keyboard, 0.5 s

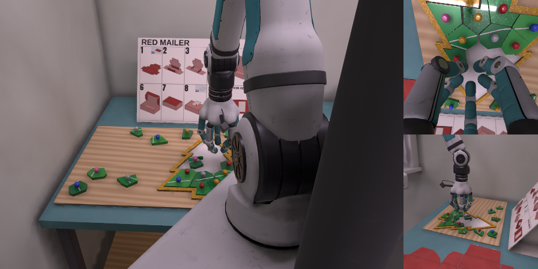R 48 538 772, 0 100 0, -63 0 77, 24, tips 0 -20 147, 19 -6 146, 12 16 147, -12 16 147, -19 -6 147. Base. Camera 1412, 0 55 84, 100 0 0

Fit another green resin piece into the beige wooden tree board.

> a114 r9 s7 q3
